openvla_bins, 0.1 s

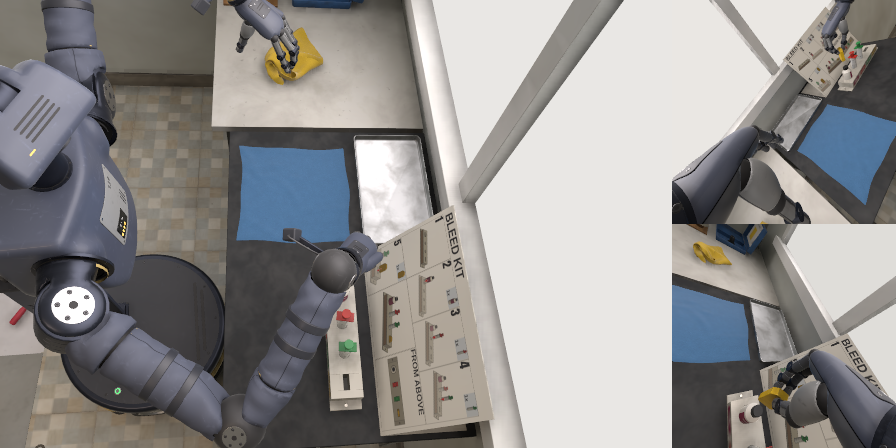R 24 82 1053, -11 44 89, 58 -70 42, 7, tips 15 35 124, 24 57 125, 6 56 126, -10 43 56, -22 42 51. L -157 -366 1129, -11 44 89, -92 -38 7, 96, tips 15 12 123, 21 -106 124, 4 -106 125, -13 -107 122, -28 -104 102. Base. Camera 1995, 11 -44 -89

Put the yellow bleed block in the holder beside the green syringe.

129 140 122 127 134 143 0 128 128 128 128 128 128 128 128 128 128 128 128 128 128 128 128 128 128 128 128 128 255 128 128 128 128 128 128 128 128 128 128 128 128 128 128 128 128 128 128
